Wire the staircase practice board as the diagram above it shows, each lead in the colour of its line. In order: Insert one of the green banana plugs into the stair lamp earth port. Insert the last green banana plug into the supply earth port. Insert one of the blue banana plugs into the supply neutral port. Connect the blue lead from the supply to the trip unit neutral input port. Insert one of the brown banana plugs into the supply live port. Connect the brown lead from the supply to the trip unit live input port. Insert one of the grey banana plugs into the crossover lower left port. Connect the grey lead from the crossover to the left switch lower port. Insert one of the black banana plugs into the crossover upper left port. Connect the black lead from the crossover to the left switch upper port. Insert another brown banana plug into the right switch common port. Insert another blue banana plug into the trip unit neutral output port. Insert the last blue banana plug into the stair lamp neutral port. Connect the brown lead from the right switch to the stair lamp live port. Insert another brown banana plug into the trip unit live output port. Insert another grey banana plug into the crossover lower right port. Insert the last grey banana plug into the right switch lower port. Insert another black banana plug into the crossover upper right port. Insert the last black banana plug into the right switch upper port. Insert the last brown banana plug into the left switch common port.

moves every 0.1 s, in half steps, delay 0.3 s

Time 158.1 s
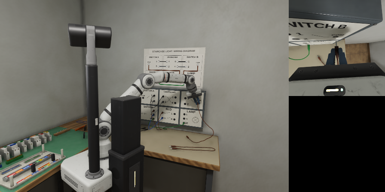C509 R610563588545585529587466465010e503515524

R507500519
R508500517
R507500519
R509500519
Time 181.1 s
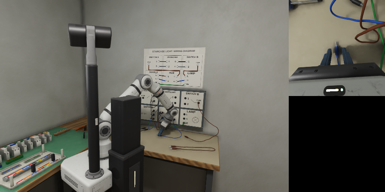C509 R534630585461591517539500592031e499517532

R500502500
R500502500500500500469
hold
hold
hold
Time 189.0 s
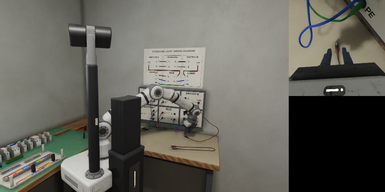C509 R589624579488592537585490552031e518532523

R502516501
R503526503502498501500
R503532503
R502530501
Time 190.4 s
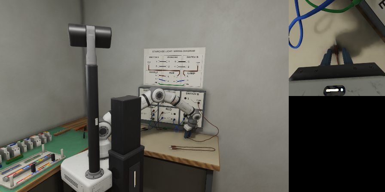C509 R590632580488592538585490552026e520537523

hold
hold
hold
hold
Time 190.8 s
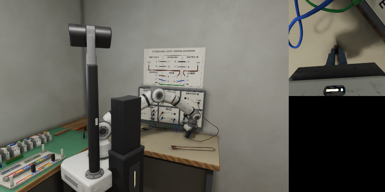C509 R590632580488592538585490552010e520537523

hold
R497492501
R498484499
R499466497500504500500
R498448495499508502500
R493426486497516501500
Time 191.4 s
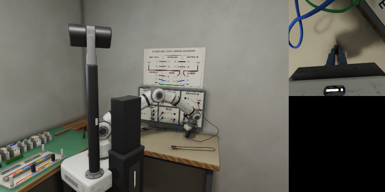C509 R590631580488592538585490552010e520536523

R490412478497528503500
R481402474496538505500
R472402476496544505500
R459408488497550505500
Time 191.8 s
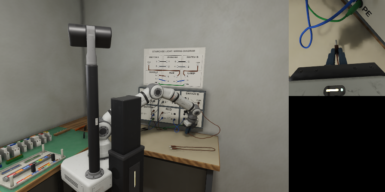C509 R589621578490592538588490546010e516529521

R452418504497552505500
R462438529499554506500
R483458552502554505500
R507480570502548505500
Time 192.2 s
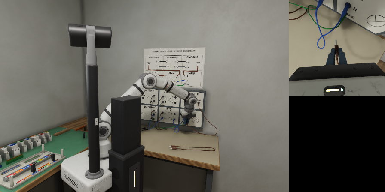C509 R583599573500593538599494515010e503512516

R526494578503538503500
R530506569504526502500
R522508552502516501500
R513506533
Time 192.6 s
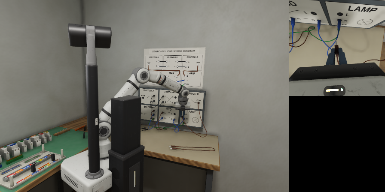C509 R579589583510593536597499476010e495506519

R507504519
R503502508
hold
hold
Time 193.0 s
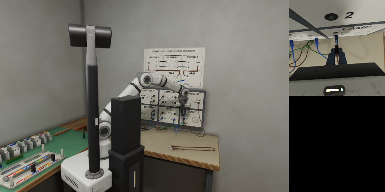C509 R583591595514593535593500463010e499513526

hold
hold
hold
hold
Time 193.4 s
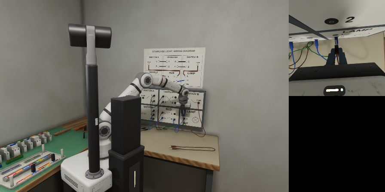C509 R584591596514593535593500464010e500514527

hold
hold
hold
R503500503
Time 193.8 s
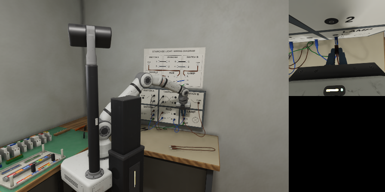C509 R584591596514593535593500464010e500514527

R505500509
R507500514503500499500
R505500518
R505500518
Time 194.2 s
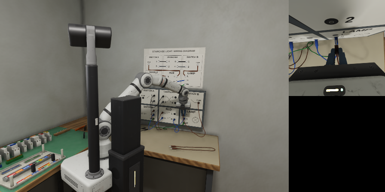C509 R584591596514593535593500464010e500514527

R507500519
R508500517
R509500519
R511500523
